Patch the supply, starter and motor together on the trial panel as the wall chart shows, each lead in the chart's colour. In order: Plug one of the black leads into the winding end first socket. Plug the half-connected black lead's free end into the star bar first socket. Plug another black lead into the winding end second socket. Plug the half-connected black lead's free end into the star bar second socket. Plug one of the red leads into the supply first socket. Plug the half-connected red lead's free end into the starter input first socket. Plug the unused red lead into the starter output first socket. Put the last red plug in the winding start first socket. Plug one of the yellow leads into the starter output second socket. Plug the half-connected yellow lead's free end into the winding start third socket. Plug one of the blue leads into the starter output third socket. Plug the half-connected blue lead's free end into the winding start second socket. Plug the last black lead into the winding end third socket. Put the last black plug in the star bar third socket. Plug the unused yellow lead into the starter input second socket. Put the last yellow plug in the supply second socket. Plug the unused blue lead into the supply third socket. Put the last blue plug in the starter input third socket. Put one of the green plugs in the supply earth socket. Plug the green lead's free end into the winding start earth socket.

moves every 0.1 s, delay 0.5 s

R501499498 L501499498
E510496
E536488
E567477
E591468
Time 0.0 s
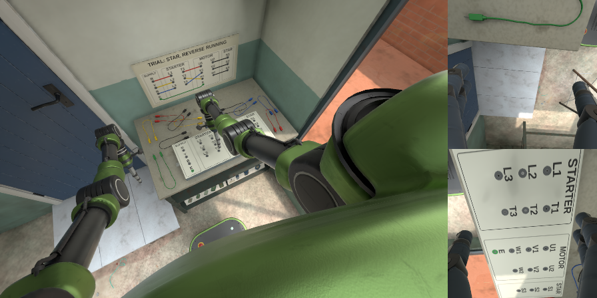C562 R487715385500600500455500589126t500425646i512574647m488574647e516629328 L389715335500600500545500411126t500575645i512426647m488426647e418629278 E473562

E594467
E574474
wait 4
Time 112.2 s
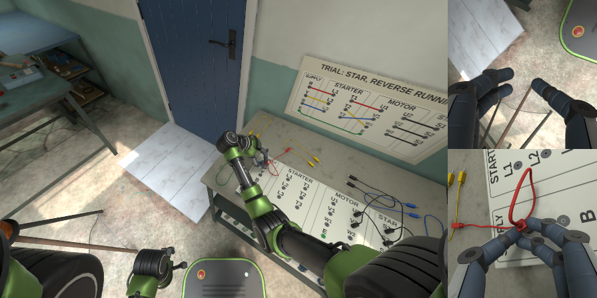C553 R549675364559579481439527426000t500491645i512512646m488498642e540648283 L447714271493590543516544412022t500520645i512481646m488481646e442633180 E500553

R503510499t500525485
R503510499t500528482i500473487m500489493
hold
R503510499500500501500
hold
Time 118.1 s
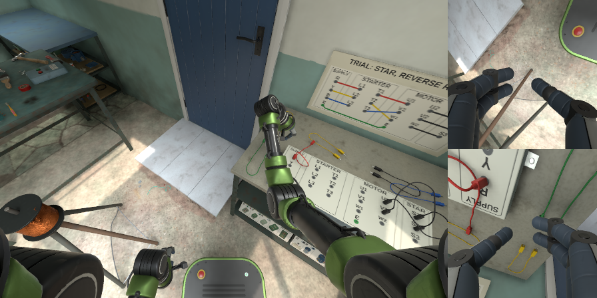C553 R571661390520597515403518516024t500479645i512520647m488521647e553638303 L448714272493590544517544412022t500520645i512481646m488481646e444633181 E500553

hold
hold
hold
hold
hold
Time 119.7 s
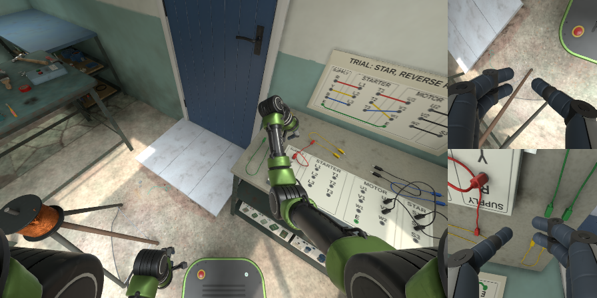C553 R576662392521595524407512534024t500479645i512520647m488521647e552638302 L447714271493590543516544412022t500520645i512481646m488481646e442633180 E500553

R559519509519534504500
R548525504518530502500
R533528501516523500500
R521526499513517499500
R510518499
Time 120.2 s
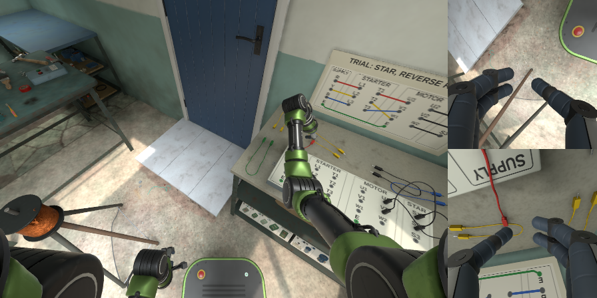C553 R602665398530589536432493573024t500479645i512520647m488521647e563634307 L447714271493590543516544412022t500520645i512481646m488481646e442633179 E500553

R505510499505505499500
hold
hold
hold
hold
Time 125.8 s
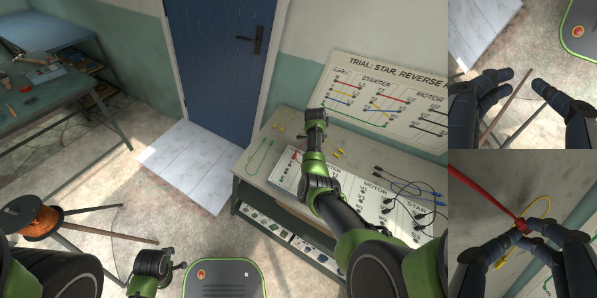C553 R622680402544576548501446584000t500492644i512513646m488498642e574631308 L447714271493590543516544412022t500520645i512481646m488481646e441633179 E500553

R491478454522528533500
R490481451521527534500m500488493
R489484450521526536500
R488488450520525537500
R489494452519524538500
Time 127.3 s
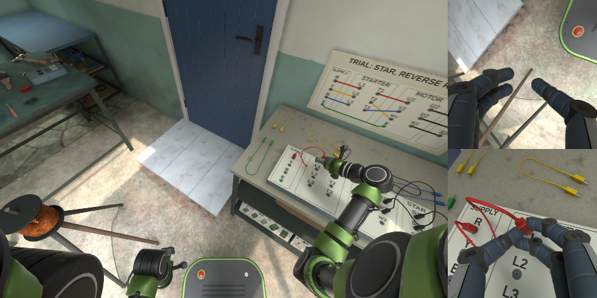C553 R612665359510569571597510476000t500493643i512513646m488495641e568657257 L447714271493590543516544412022t500520645i512481646m488481646e441633180 E500553

hold
hold
R499503499501500500500
R498507499503500500500
R497510499504500500500
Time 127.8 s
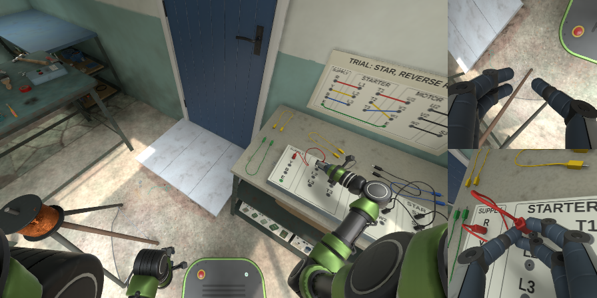C553 R611669356503566575588534466000t500491645i512512646m488497642e564658251 L447714271493590543516544412022t500520645i512481646m488481646e441633180 E500553

R497511499504500500500
R497509499
R498508499
R499507499501500500500
R499508500
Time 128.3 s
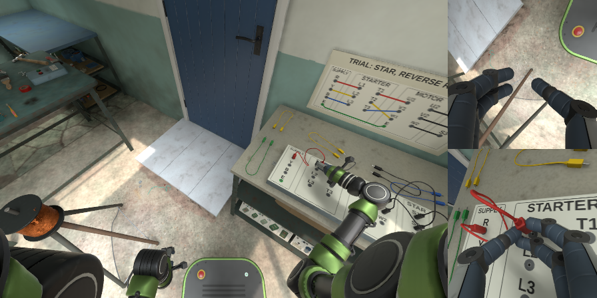C553 R610670356504565576588535466000t500491645i512512646m488497642e563658250 L447714271493590543516544412022t500520645i512481646m488481646e441633180 E500553

R500508500
R500508500
R500509500
R500510501t500513494i500480490m500497498
R500512503t500516492i500478489m500494497
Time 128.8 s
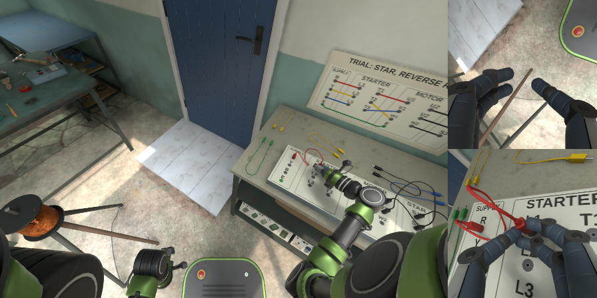C553 R610674356503563578588536467000t500491645i512512646m488497642e561658249 L447714271493590543516544412022t500520645i512481646m488481646e441633180 E500553

R500512504t500520490i500475487m500492496
R500513504t500522488i500473485m500491494
R500513503t500525486i500471484m500489493
R500513503t500526485i500470483m500489493
R500512502
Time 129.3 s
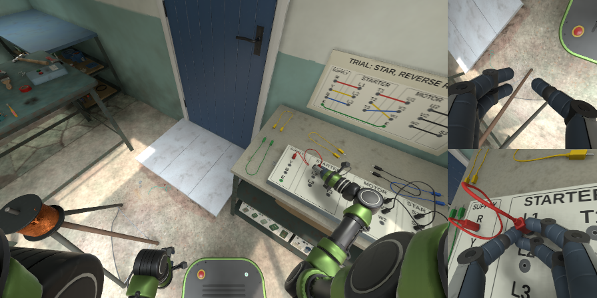C553 R610676356504562578588536468000t500490645i512512645m488497642e561658249 L447714272493590544516544412022t500520645i512481646m488481646e442633180 E500553

hold
Rt500529481i500475489
hold
hold
R500507500t500515492i500486495m500495497
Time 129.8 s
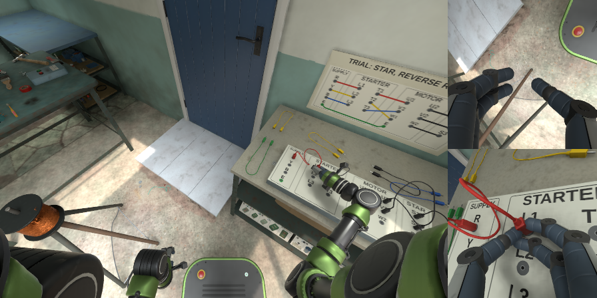C552 R610678357504561579588536468000t500491644i512511645m488494641e561658249 L447714272493590544516544412022t500520645i512481646m488481646e442633181 E500553

R500504498t500499501i500499500m500499500
R499503498t500498500i500501500m500502500
Rt500498500i500502500m500503500
Rt500497499i500503499m500504500
R499499499t500493500i500507500m500516503
R499497499t500493501i500509500m500524505
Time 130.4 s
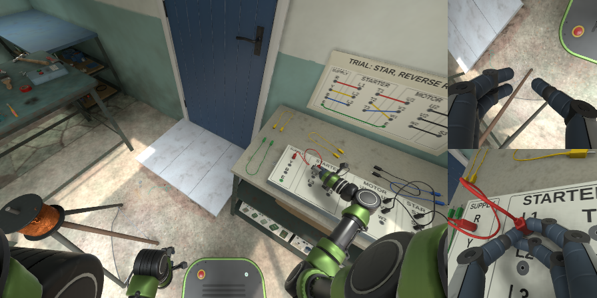C552 R611678357504561579588536468000t500492644i512512645m488494641e562658249 L447714272493590544516544412022t500520645i512481646m488481646e442633181 E500553

R500496499t500494502i500508501m500529507
R500495499t500496501i500502501m500528506
R501494498i500497501m500527506
R501490494m500525505
R501485490499499499500t500498500i500498500m500520504
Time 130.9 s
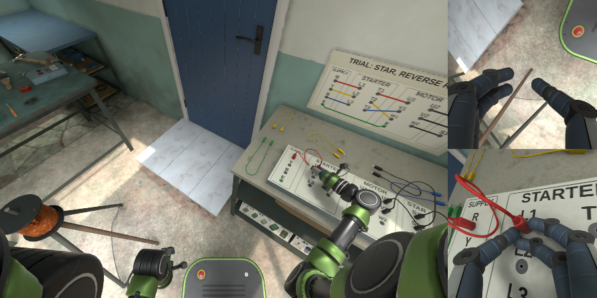C553 R610679356504562578587536467002t500487644i512516645m488497640e561658248 L447714271493590543516544412022t500520645i512481646m488481646e442633180 E500553

R506476487499494493500m500514503
R513465486498489485500m500506502
R527455489498486476500m500490500
R539449494499486470500m500486499
R550449501500488467500m500486498
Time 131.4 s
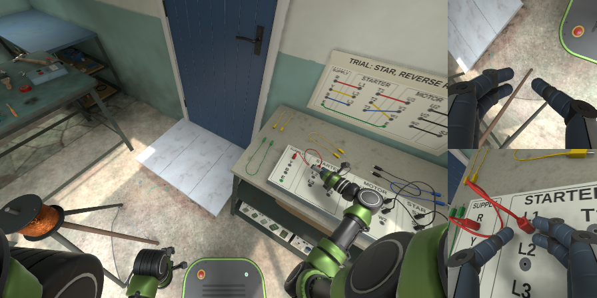C553 R610676355504562578588536468024t500480645i512520647m488522645e561658248 L447714271493590543516544412022t500520645i512481646m488481646e442633180 E500553

R556451507501491466500
R560454513501493465500
R561458516501494465500
R555464517500494466500
R546472514499494468500
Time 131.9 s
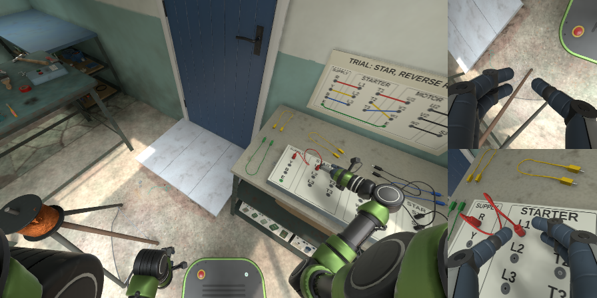C553 R616663351507563578596517478028t500479645i512520647m488528648e566658252 L447714271493590543516544412022t500520645i512481646m488481646e442633180 E500553

R532481511499494473500
R519488507499494479500
R509494504499496487500
hold
hold
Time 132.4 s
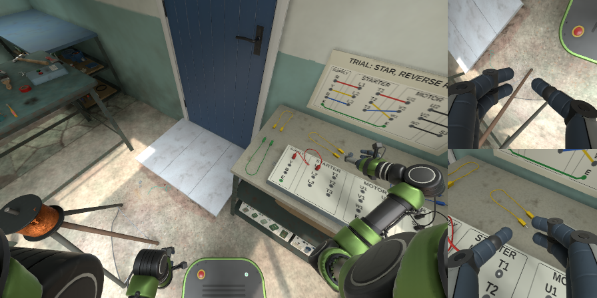C553 R639646356525554580595472489024t500479645i512520647m488520647e582653263 L446714271493590543516544412022t500520645i512481646m488481646e441633180 E500553

hold
R499499499500500499500
hold
hold
B499499500
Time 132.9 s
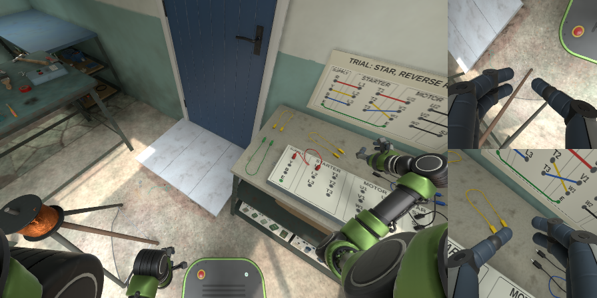C553 R647641359533547582585448496024t500479645i512520647m488520647e586651267 L446714271493590543516544412022t500520645i512481646m488481646e441633180 E500553

B494492500
B486480500
B477468501
B473461501
B473461501
B479469500
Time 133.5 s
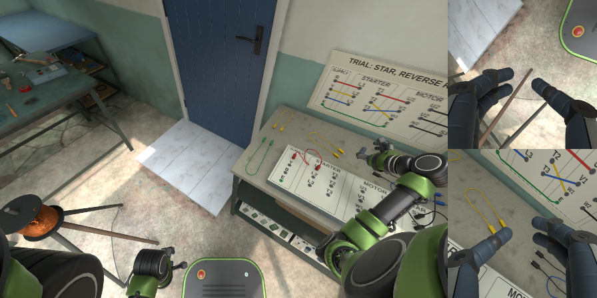C553 R648641359533547582585447496024t500479645i512520647m488520647e586651267 L447714271493590543516544412022t500520645i512481646m488481646e441633180 E500553

B488483500
hold
hold
hold
hold
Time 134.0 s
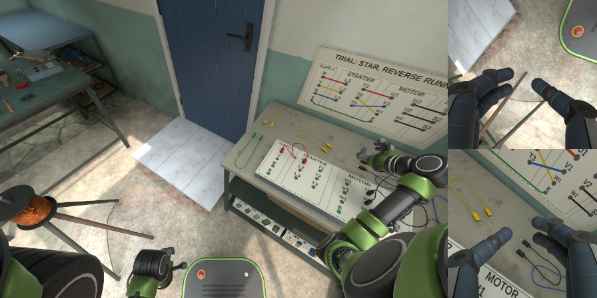C552 R647641359533547582585447496024t500479645i512520647m488520647e585651268 L446714271493590544516544412022t500520645i512481646m488481646e440633180 E500553

hold
hold
hold
hold
R498500499499496494500
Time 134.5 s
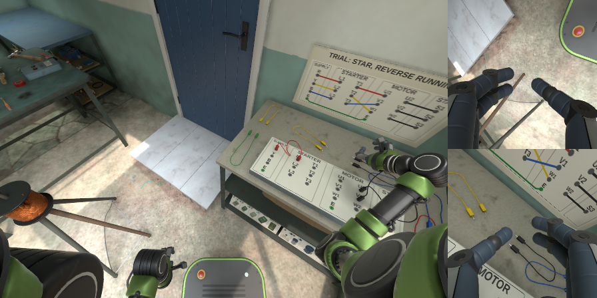C553 R647641358534547582584447496024t500479645i512520647m488520647e587651266 L447715271493590543517544412022t500520645i512481646m488481646e443633179 E500553

R500501497498492488500
R504503494496487480500
R509504492494483473500
R517505488492480467500
R526506483489478462500
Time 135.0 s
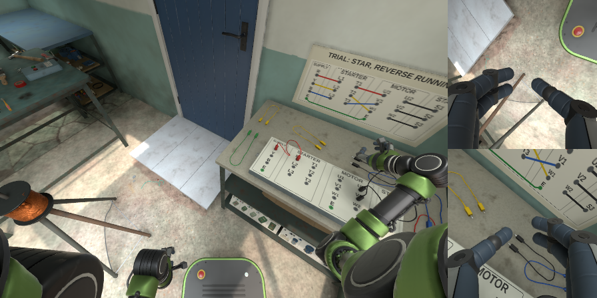C553 R648641359533547582585447496024t500479645i512520647m488520647e586651267 L446714271493590543516544412022t500520645i512481646m488481646e441633180 E500553

R538506475485478460500
R548505468482478460500
R557506459477478461500
R561507452474478463500
R560511445469477467500
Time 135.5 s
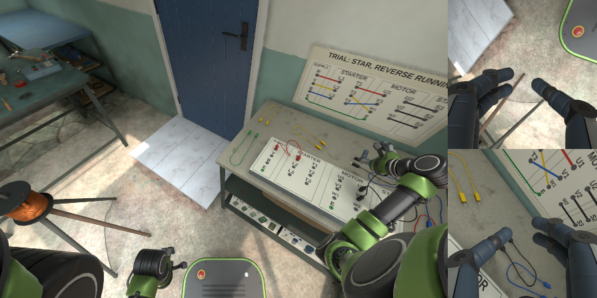C553 R650642357531543585568427512024t500479645i512520647m488520647e586651267 L446714271493590543516544412022t500520645i512481646m488481646e441633180 E500553

R555514442466476472500
R546517441463475479500
R537519443461473486500
R528519445460472493500
R521519447459471499500
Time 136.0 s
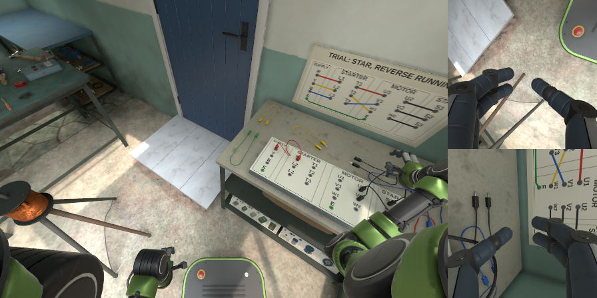C553 R668645345529547584516412544024t500479645i512520647m488520647e592648267 L446714271493590543516544412022t500520645i512481646m488481646e441633180 E500553

R516518448460471505500
R512518448460471510500
R510519446462471515500
R508521446463471519500
R507524446465470522500
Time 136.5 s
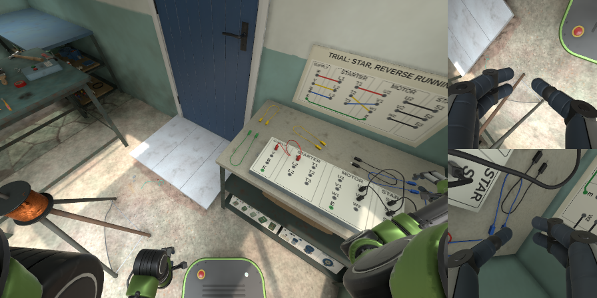C553 R686653323519575564472442577024t500479645i512520647m488520647e603643268 L446714271493590543516544412022t500520645i512481646m488481646e441633180 E500553

R507526449466470524500
R506527453468469525500
R505527459470469525500
R503525468474471524500
R502522477478473521500
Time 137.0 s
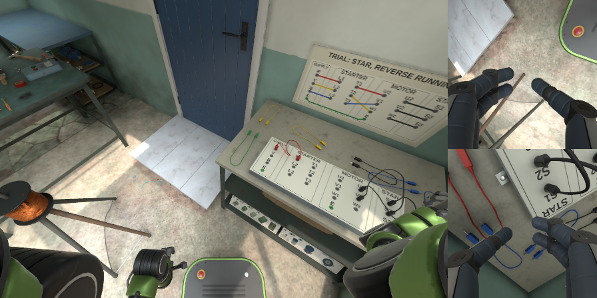C553 R691661302491597521445478581024t500479645i512520647m488520647e613634271 L446714271493590543516544412022t500520645i512481646m488481646e441633180 E500553

R500517486483478517500
R499513492488483513500
R498508496493489508500
hold
hold
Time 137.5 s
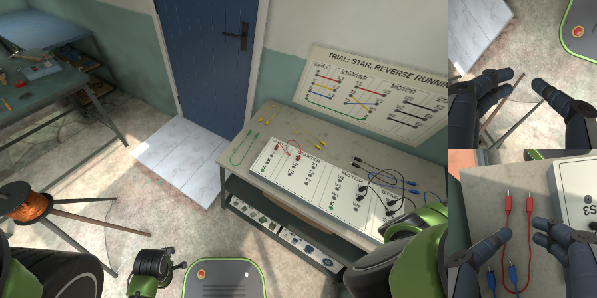C553 R692672282460585466420485558024t500479645i512520647m488520647e623623276 L446714271493590543516544412022t500520645i512481646m488481646e441633180 E500553

hold
hold
R499499499
R499500498
R497506493502500502500
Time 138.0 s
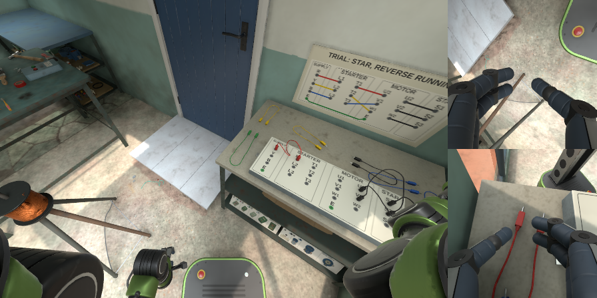C553 R692676279456573448413480545024t500479645i512520647m488520647e625619278 L446714271493590543516544412022t500520645i512481646m488481646e441633180 E500553

R495513488504499504500
R493518483506499506500
R492521481507499506500
R492520484
R491520487
R493517492
R495514495
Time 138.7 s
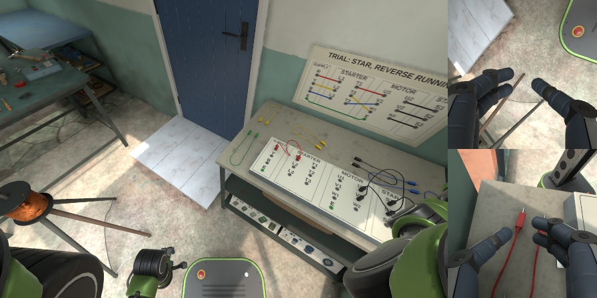C553 R692678278455573448413478544024t500479645i512520647m488520647e625620277 L446714271493590543516544412022t500520645i512481646m488481646e441633180 E500553

hold
R498504499
hold
Rt500502501i500496500m500496500
Rt500503501i500495500m500495500
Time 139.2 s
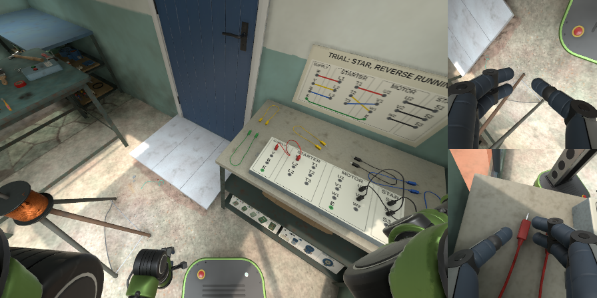C553 R689686272452573452414470542024t500479645i512520647m488520647e623624273 L446714271493590543516544412022t500520645i512481646m488481646e441633180 E500553

Ri500495500
Rt500504501i500495500m500495500
R498502500t500504501i500495500m500495500
Rt500504500i500495500m500495500
Rt500504500i500495500m500495500
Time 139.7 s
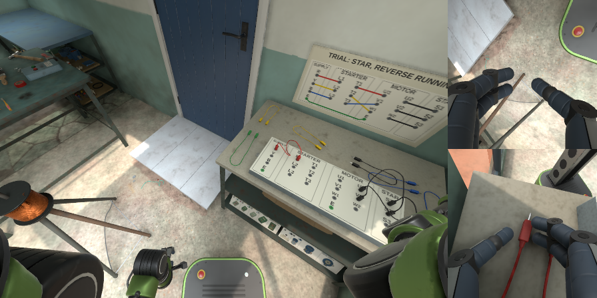C553 R689688272452574452414471542021t500481645i512519647m488519647e623625273 L446714271493590543516544412022t500520645i512481646m488481646e441633180 E500553

Rt500499500i500495500m500499500
Rt500499500i500495500
Ri500495500m500500499
Rt500506498i500496498m500493498
Rt500519491i500487493m500483493
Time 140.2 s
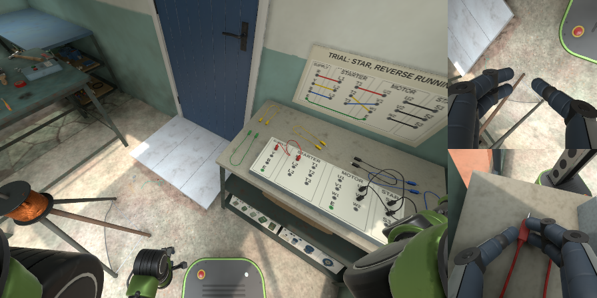C553 R689688272452573452414471542008t500487645i512512647m488513647e623625273 L446714271493590543516544412022t500520645i512481646m488481646e441633180 E500553

Rt500529483i500479488m500475488
Rt500530481i500478488m500473486
Rt500526484i500485491m500471485
R498501499t500524485m500470484
hold
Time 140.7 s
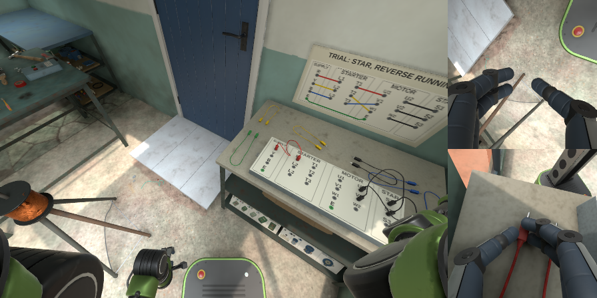C553 R689688272452573452414471542004t500488645i512507647m488512647e623624273 L446714271493590543516544412022t500520645i512481646m488481646e441633180 E500553

R498502499t500524486
hold
hold
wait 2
R497490502499500498500
R496477504498501494500t500523486m500469483
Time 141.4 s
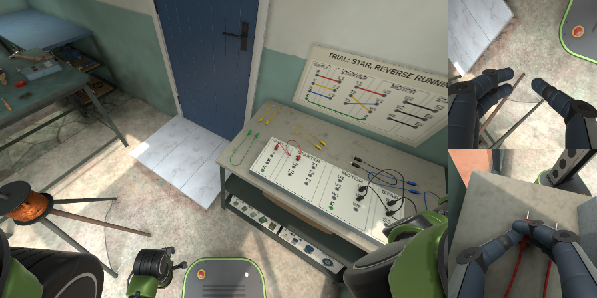C553 R689688272452573452414470542000t500493642i512497641m488513647e623624273 L446714271493590543516544412022t500520645i512481646m488481646e441633180 E500553

R496457506498501490500
R496441508498502486500t500518491i500491495m500473486
R496427509500503483500t500517491i500492495
R495419510501503481500t500520489i500490494m500471484
R494414512502503480500t500524486i500488492m500469482
R493412514503502480500
R492411515504501480500
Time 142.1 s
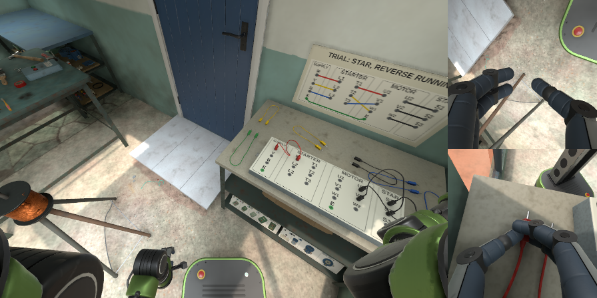C553 R688684273455575452413475542000t500493642i512497641m488513647e619628272 L446714271493590543516544412022t500520645i512481646m488481646e441633180 E500553

R491410516505501479500t500523487m500468482
R490410515506500478500
R490411515507500477500
R490411514507500476500
R490413514508499475500
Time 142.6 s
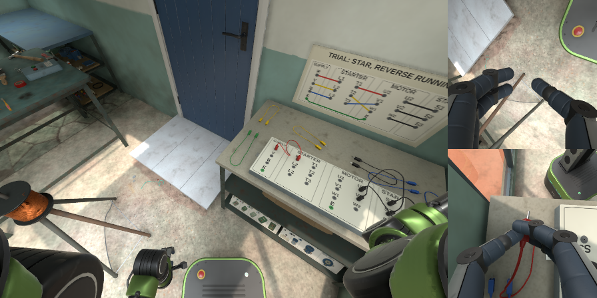C553 R688655277473585454411496545000t500493642i512497641m488513647e614633273 L446714271493590543516544412022t500520645i512481646m488481646e441633180 E500553

R490420512508499476500
R490429509507499477500
R492442506506499479500
R494456503505499483500t500520490i500490494m500470483
R496472501503500488500t500515494i500494497m500473486
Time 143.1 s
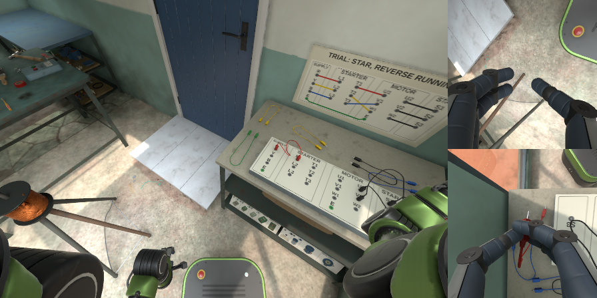C553 R685621283500592462413519546000t500493642i512497641m488513647e615629279 L446714271493590543516544412022t500520645i512481646m488481646e441633180 E500553

Rt500509497i500498499m500478489
Rt500506498i500501500m500480490
hold
Rt500508497i500499500m500481491
hold
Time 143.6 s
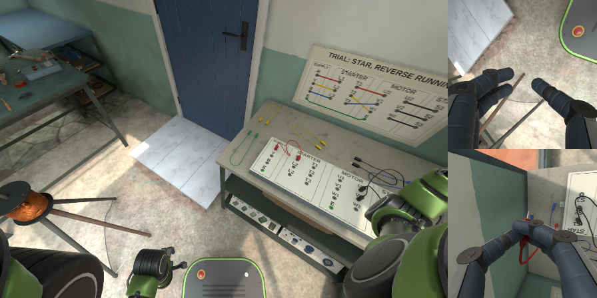C553 R683595287528591471421539547000t500493643i512497641m488513647e616624286 L446714271493590543516544412022t500520645i512481646m488481646e441633180 E500553

hold
hold
hold
hold
hold
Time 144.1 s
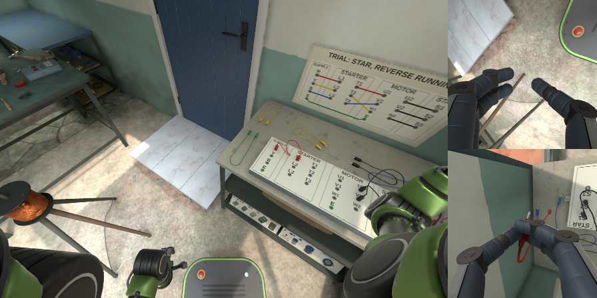C553 R683591288533590472424543548000t500491644i512499642m488512647e616623287 L446714271493590543516544412022t500520645i512481646m488481646e441633180 E500553

hold
hold
hold
hold
hold
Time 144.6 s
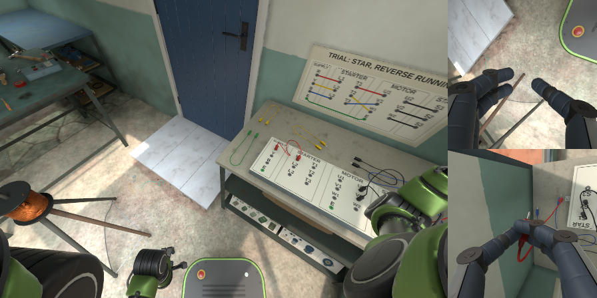C553 R683591288533590472424543548000t500490644i512498643m488512647e616623287 L446714271493590543516544412022t500520645i512481646m488481646e441633180 E500553

hold
hold
hold
hold
hold
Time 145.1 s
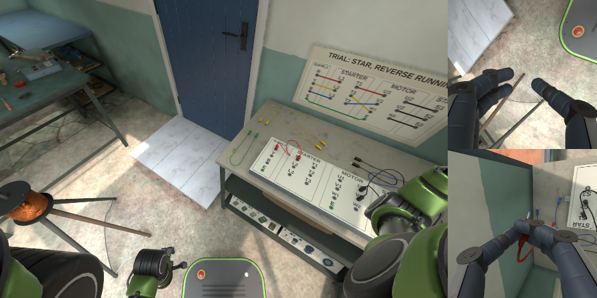C553 R683591288533590472424543548000t500490644i512498643m488512647e616623287 L446714271493590543516544412022t500520645i512481646m488481646e441633180 E500553

hold
hold
hold
hold
hold
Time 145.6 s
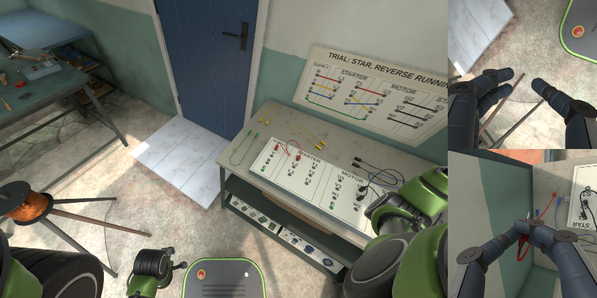C553 R683591288533590472424543548000t500490644i512498643m488512647e616623287 L446714271493590543516544412022t500520645i512481646m488481646e441633180 E500553

hold
hold
hold
hold
hold
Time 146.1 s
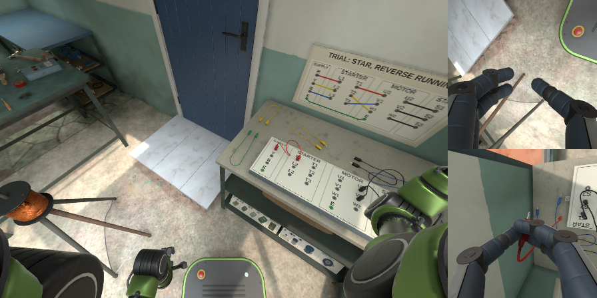C553 R683591288533590472424543548000t500490644i512498643m488512647e616623287 L446714271493590543516544412022t500520645i512481646m488481646e441633180 E500553

hold
hold
hold
hold
hold
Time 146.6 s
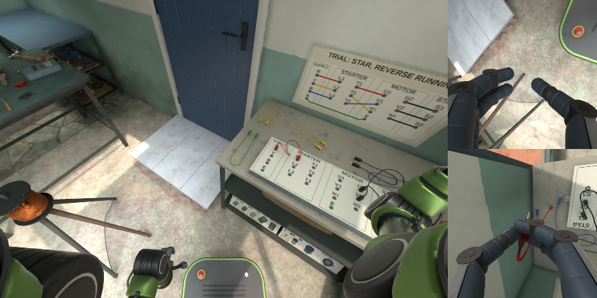C553 R683591288533590472424543548000t500490644i512498643m488512647e616623287 L446714271493590543516544412022t500520645i512481646m488481646e441633180 E500553

hold
hold
hold
hold
hold
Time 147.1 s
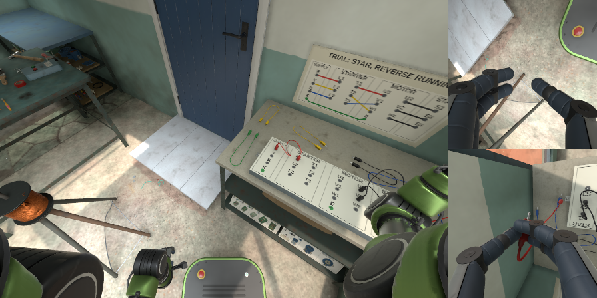C553 R683591288533590472424543548000t500490644i512498643m488512647e616623287 L446714271493590543516544412022t500520645i512481646m488481646e441633180 E500553

hold
hold
hold
hold
hold
